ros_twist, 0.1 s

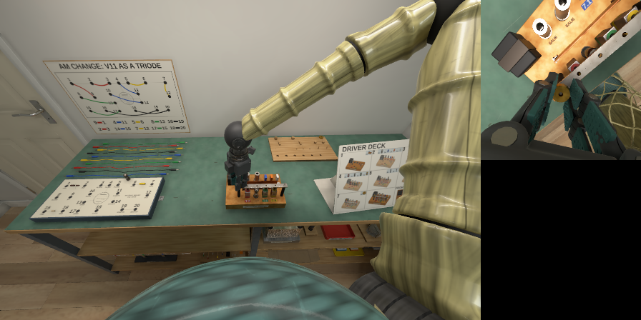R 533 -88 145, 0 0 -100, -94 -35 0, 21. Base. Camera 130 -16 681, 69 -13 -71, -19 -98 0

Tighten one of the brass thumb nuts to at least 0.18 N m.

twist: {linear: {x: 0.000, y: 0.000, z: 0.000}, angular: {x: -0.03, y: 0.01, z: -2.02}}
gripper: {position: 0.000}
cmd_vel: {linear: {x: 0.000, y: 0.000}, angular: {z: 0.00}}
